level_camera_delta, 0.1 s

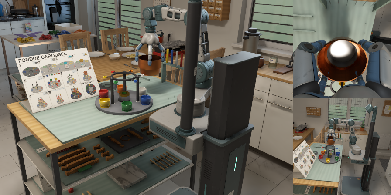R 25 441 1639, 0 100 0, -3 0 -100, 129, tips 0 -74 157, 75 0 158, 0 75 158, -75 0 158. Base. Camera 673, 0 39 92, 100 -1 0

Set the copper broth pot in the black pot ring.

R467461457499500500485t500526500i461500498m500461498r539500498 B500500500
